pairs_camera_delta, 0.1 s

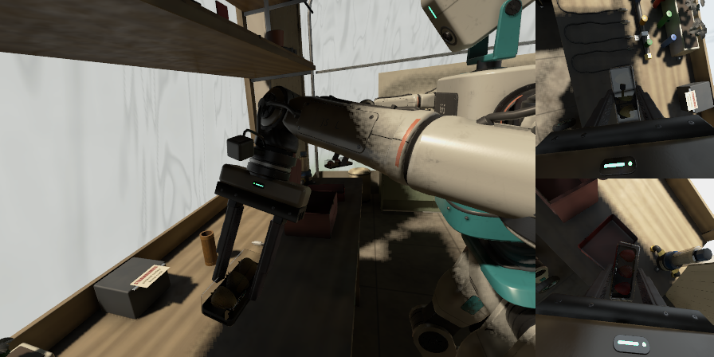R 329 -82 1222, -37 88 28, -34 -41 84, 55. L -45 154 401, -27 96 8, -90 -28 33, 52. Base. Camera 438, -10 -96 -28

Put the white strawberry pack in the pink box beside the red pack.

R: position x=+1 y=+0 z=+1 rotation rx=-0.1 ry=+0.0 rz=+0.1 grip=-2 | L: position x=-1 y=-1 z=+2 rotation rx=-0.3 ry=+0.0 rz=-0.2 grip=-2 | base forward=-5 left=+0 turn_left=+1.5
